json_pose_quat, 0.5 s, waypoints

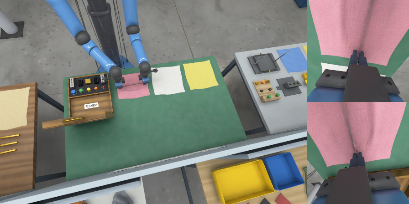R 479 58 13, 0 0 -100, 100 2 0, 4. L 474 256 13, 0 1 -100, -100 -2 0, 8. Base. Camera 1042 128 1166, -32 13 -94, 20 98 7
{"right": {"position": [0.479, 0.058, 0.013], "rotation": [0.001, 0.698, 0.716, 0.000], "gripper": 0.004}, "left": {"position": [0.474, 0.256, 0.013], "rotation": [0.004, -0.715, 0.699, 0.002], "gripper": 0.008}, "base": [0.000, 0.000, 0.000]}

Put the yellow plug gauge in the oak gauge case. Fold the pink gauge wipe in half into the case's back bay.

{"right": {"position": [0.481, 0.057, 0.037], "rotation": [-0.001, 0.698, 0.716, 0.002], "gripper": 0.006}, "left": {"position": [0.476, 0.257, 0.038], "rotation": [0.000, -0.710, 0.704, 0.001], "gripper": 0.006}}
